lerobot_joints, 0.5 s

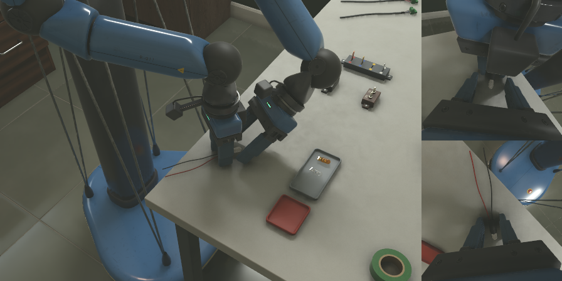R joints -26 -12 91 0 -79 -28, 318 -101 13, 0 -1 -100, -81 59 0, 34. L joints -23 14 47 47 -80 61, 339 -72 20, -44 -60 -67, -81 59 0, 58. Torso joints 830. Camera 665 -606 708, -41 55 -73, 82 57 -3
{"right_j1.pos": -26.1, "right_j2.pos": -12.2, "right_j3.pos": 91.5, "right_j4.pos": -0.3, "right_j5.pos": -79.5, "right_j6.pos": -27.9, "right_grip.pos": 36, "left_j1.pos": -23.2, "left_j2.pos": 14.4, "left_j3.pos": 47.2, "left_j4.pos": 47.5, "left_j5.pos": -80.1, "left_j6.pos": 60.6, "left_grip.pos": 62, "t1.pos": 830.5}

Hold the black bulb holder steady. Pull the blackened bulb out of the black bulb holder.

{"right_j1.pos": -26.1, "right_j2.pos": -12.2, "right_j3.pos": 91.5, "right_j4.pos": -0.2, "right_j5.pos": -79.4, "right_j6.pos": -28.0, "right_grip.pos": 0, "left_j1.pos": -23.1, "left_j2.pos": 14.3, "left_j3.pos": 47.6, "left_j4.pos": 47.3, "left_j5.pos": -80.3, "left_j6.pos": 60.7, "left_grip.pos": 19, "t1.pos": 830.5}
